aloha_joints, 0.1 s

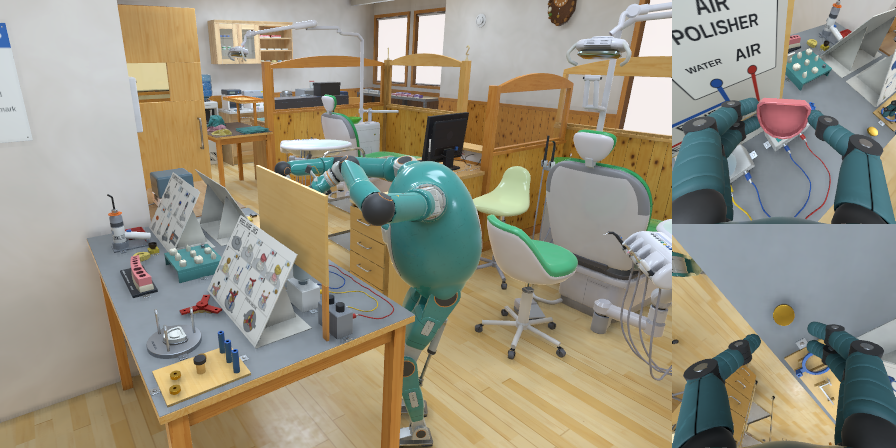R joints 89 47 -63 72 85 -95 38, 579 -189 103, 2 -1 -100, 100 9 2, 52, tips 0 -35 145, 12 34 147, -12 34 147. L joints 89 83 -46 137 -118 83 -12, 484 210 314, 82 -5 -57, -3 -100 4, 52, tips 0 34 145, 12 -35 147, -12 -33 146. Torso joints 470. Base. Camera 299 1736 801, 2 -94 -35, -100 -2 -1
[1.548, 1.445, -0.805, 2.399, -2.062, 1.455, -0.217, 0.41, 0.000, 0.034, 0.145, 0.012, -0.035, 0.147, -0.012, -0.033, 0.146, 1.561, 0.824, -1.102, 1.258, 1.480, -1.655, 0.660, 0.41, 0.000, -0.035, 0.145, 0.012, 0.034, 0.147, -0.012, 0.034, 0.147, 0.470, 0.000, 0.000, 0.000]

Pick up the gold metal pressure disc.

[1.553, 1.448, -0.800, 2.401, -2.057, 1.458, -0.218, 0.29, 0.000, 0.022, 0.143, 0.012, -0.024, 0.145, -0.012, -0.024, 0.145, 1.550, 0.825, -1.112, 1.265, 1.477, -1.633, 0.660, 0.41, 0.000, -0.035, 0.145, 0.012, 0.034, 0.147, -0.012, 0.034, 0.147, 0.468, 0.000, 0.000, 0.000]
